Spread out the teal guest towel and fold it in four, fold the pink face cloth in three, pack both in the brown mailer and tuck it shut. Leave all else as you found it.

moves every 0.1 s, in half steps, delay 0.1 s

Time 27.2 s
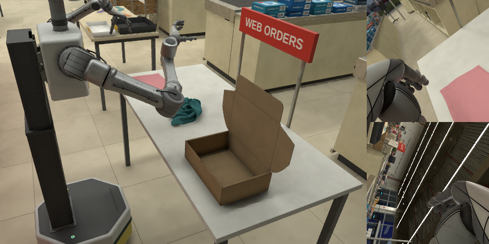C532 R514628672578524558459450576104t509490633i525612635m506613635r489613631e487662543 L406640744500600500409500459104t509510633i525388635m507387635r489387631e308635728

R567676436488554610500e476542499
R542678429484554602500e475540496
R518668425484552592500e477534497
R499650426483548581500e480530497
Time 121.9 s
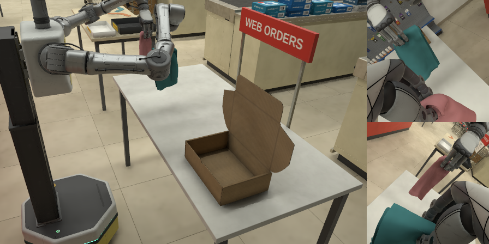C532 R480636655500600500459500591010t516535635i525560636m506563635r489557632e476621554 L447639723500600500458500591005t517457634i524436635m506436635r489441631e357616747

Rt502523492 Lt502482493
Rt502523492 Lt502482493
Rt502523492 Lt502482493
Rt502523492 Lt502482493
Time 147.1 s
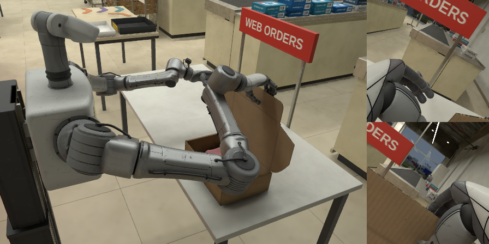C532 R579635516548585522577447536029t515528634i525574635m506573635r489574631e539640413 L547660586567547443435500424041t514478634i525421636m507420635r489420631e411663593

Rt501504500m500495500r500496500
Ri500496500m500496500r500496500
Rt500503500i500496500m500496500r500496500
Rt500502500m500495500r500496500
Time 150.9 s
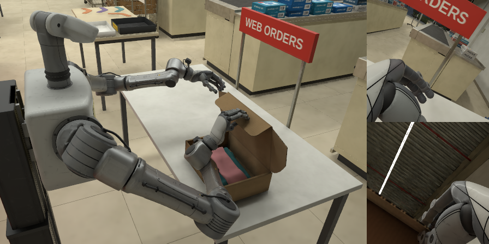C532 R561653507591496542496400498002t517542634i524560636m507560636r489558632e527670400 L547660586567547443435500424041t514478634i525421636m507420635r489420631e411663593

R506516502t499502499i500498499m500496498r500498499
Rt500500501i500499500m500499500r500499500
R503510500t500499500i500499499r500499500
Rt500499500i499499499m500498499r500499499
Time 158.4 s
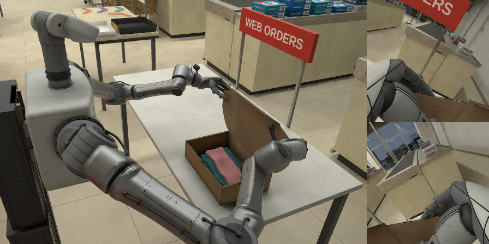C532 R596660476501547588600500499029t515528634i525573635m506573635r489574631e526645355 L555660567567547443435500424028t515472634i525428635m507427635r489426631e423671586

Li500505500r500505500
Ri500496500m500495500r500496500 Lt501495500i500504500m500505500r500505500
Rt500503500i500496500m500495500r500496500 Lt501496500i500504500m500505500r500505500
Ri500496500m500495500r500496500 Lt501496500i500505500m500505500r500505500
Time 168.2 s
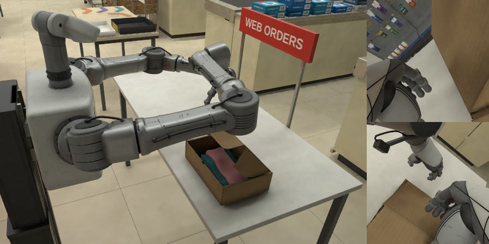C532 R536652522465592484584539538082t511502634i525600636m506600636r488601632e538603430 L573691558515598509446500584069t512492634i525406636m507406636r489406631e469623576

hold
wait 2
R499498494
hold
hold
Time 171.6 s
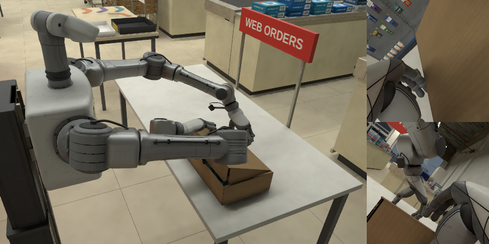C532 R528687518553581525573441534056t513515634i525586635m506589635r489585632e536635432 L571706546515598509446500584070t512492634i524406636m507406636r489406631e469629575

R497520498504502488500t500506500e493516512 Lt500499501
R497518498506500489500t500505500e494510511
R497518498505500491500t500505500
R500518497505500491500t500505500 Li500501500
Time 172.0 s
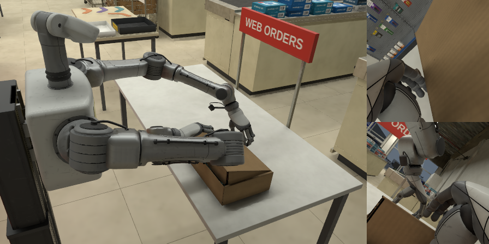C532 R526690517559576528569435532055t513516634i525586635m506589635r489585632e534638435 L571706546515598509446500584070t511493635i525406636m507406636r489406631e469629575

R500516497503502492500t500504500 Lt500490500i500506500m500503500
R500512497503502492500t500504500 Lt501479498i499512500m500506499
R501508498t500504500 Lt502471496i499515499m500508499
Rt500504500 Lt501481497i500508499m500504499
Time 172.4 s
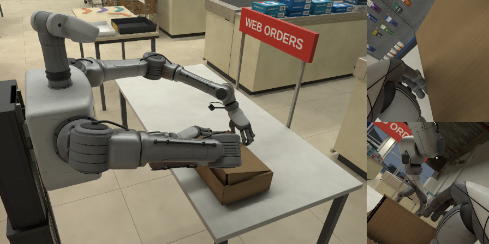C532 R526693517562573529567432530054t513517634i525586635m506589635r489585632e533641436 L571706546515598509446500584046t514477633i524417635m507412635r489406631e469629575

Rt500504500 Lt499497499i500499500m500499500
Rt500504500 Lt497508501i501494500m500496500
Rt500504500 Lt497511502i501493501
R504500498500500500500t500504500 Lt497512501i501493500m500497500
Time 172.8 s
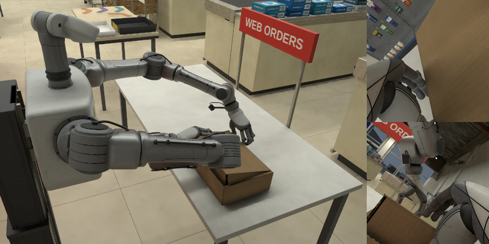C532 R526693517562573529567432530054t513517634i525586635m506589635r489585632e533641436 L571706546515599509446500584048t514477633i524415635m507410635r489406631e469630575

R503498500498500506500t500502500i500501500r500501500 Lt498510500i500494500
R501496498493500515500t499498500i500503500r500503500 Lt498508500m500498501
R500492497486500527500t499495500i500504500m500501500r500505500e513478480 Lt499506500i500497500
R496492495482500539500t500497500i500501500m500499500r500503500e516472472 Lt499505500m500499500
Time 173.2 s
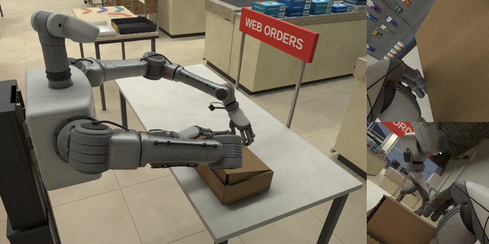C532 R525693517553581525574442534058t513514634i525588635m506589635r489588632e534639433 L571706546514599509446500584061t513486634i524410635m507408635r489406631e469629575

R494498495481500544500t499495500i500503500m500503500r500504500e515472474 Lt499504500i501498500m500499500
R489506494481500541500t500498500i500501500m500501500r500501500
R488518493485500532500t499496500i500505500m500504500r500504500 Lt499502500
R488530493489500524500i500504500
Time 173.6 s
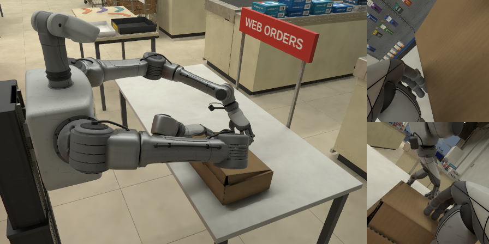C532 R523695516529595513586469539066t512511634i525592635m506594635r488591632e537636429 L570706546515599509446500584065t512489634i525408635m507407635r489406631e469629575

R492532494492500517500m500501500 Li500499500
R495526496496500512500
R495520496i500499500m501498500
R497514498499500504500m501496500
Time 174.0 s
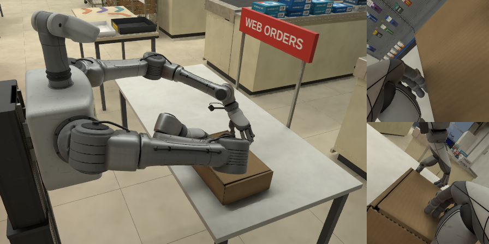C532 R521701515520598509589478540071t512508634i525594635m506597635r488594632e536639427 L570706546515599509446500584067t512490634i525407635m507407635r489406631e469629575

hold
Rm500495500
hold
Rm500494501
R498498496
R498488496m500494500 L499488502
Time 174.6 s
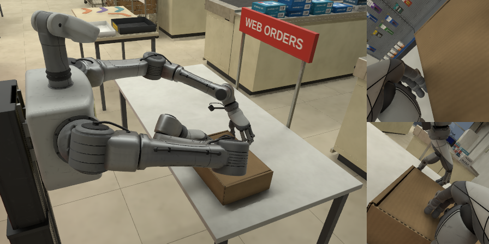C532 R521701515519598509589479540070t512508634i525594635m507595636r488594632e536639427 L570706546515599509446500584067t512490634i525407635m507407635r489406631e469629575

R500474497e506478499 L501474506
R502446497m500499500e508462499 L503452512t500501500
R503426492m500503500e513452490 L501438518t500502500i500499500
R518420476e516446472 L489430527
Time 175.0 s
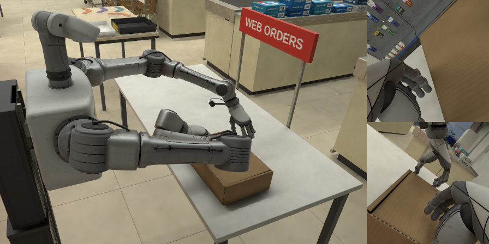C532 R522692514519598509589479541068t512508634i525594635m507591636r488594632e538633426 L571698549515598509446500584068t512491634i525407635m507407635r489406631e468625577

R535426459 L472434539
R553434442 L456438547
R561440431 L445442551
R568444426e513448396 L438444553e446466544
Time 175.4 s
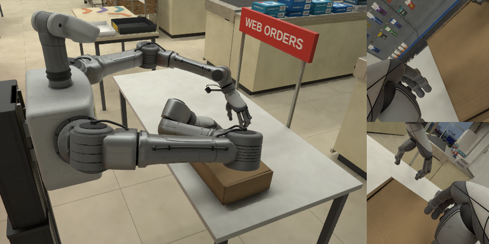C532 R532678504519598509589479541069t512508634i525594635m507593635r488594632e542623411 L563686558515598510446500584069t512492634i525406635m507407635r489406631e459618585

R569444424e507444397 L438446553e446466537
R566446428e499450398 L441448553
R560450433e494456404 L446450550
R545462449 L459462537
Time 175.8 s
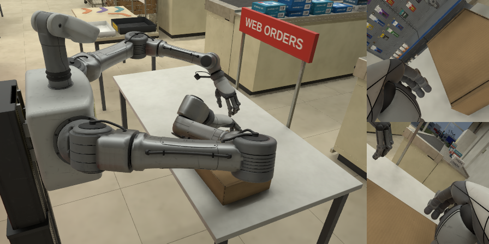C532 R546668489519598509589479541069t512508634i525594635m507593635r488594632e542612390 L552675569515598510446500584069t512492634i525406635m507407635r489406631e446611593

R529474466 L472476524
R513488483 L484488511
R505496494
hold
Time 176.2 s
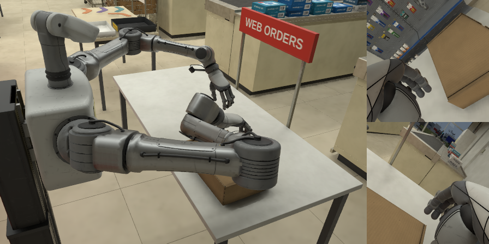C532 R550664485519598509589479541069t512508634i525594635m507593635r488594632e541609384 L548672572515598509446500584069t512492634i525406635m507407635r489406631e443609595

hold
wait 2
R497498498
L498498496
hold
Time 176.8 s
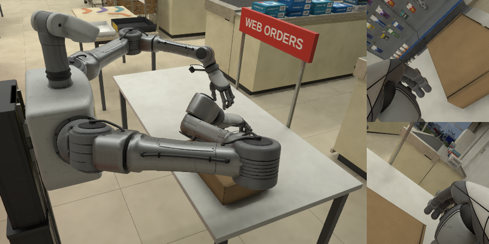C532 R549664485519598509589479541069t512508634i525594635m507593635r488594632e541609384 L548672572515598509446500584069t512492634i525406635m507407635r489406631e443609595

hold
hold
hold
hold
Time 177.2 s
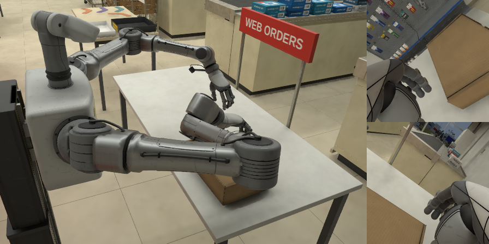C532 R549664485519598509589479541069t512508634i525594635m507593635r488594632e541609384 L548672572515598509446500584069t512492634i525406635m507407635r489406631e443609595

hold
hold
hold
hold
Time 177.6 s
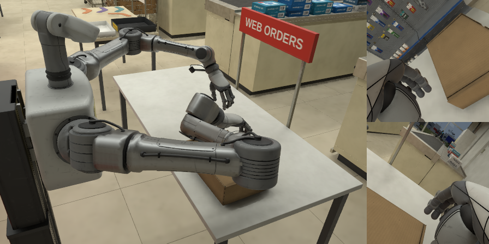C532 R550665485519598509589479541069t512508634i525594635m507593635r488594632e541609384 L548672572515598509446500584069t512492634i525406635m507407635r489406631e443609595

done
